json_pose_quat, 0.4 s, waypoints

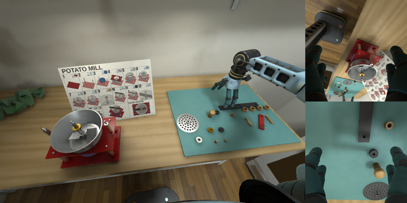R 508 -462 937, 0 0 -100, -100 1 0, 112, tips 19 -66 131, 19 66 131, -19 66 131, -19 -66 131. L 249 469 1163, 8 -22 -97, 93 36 0, 112, tips 19 66 131, 19 -66 131, -19 -66 131, -19 66 131. Base. Camera 131 -15 1410, 64 -11 -76, -17 -99 0
{"right": {"position": [0.508, -0.462, 0.937], "rotation": [0.000, -0.704, 0.710, 0.001], "gripper": 0.112, "thumb": [0.019, -0.066, 0.131], "index": [0.019, 0.066, 0.131], "middle": [-0.019, 0.066, 0.131], "ring": [-0.019, -0.066, 0.131]}, "left": {"position": [0.249, 0.469, 1.163], "rotation": [0.097, 0.560, 0.820, -0.068], "gripper": 0.112, "thumb": [0.019, 0.066, 0.131], "index": [0.019, -0.066, 0.131], "middle": [-0.019, -0.066, 0.131], "ring": [-0.019, 0.066, 0.131]}, "base": [0.000, 0.000, 0.000]}

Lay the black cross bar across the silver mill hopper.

{"right": {"position": [0.507, -0.462, 0.938], "rotation": [0.000, -0.704, 0.710, 0.000], "thumb": [0.019, -0.067, 0.131]}, "left": {"position": [0.247, 0.469, 1.163], "rotation": [0.098, 0.560, 0.820, -0.068]}, "base": [0.000, -0.068, -0.051]}
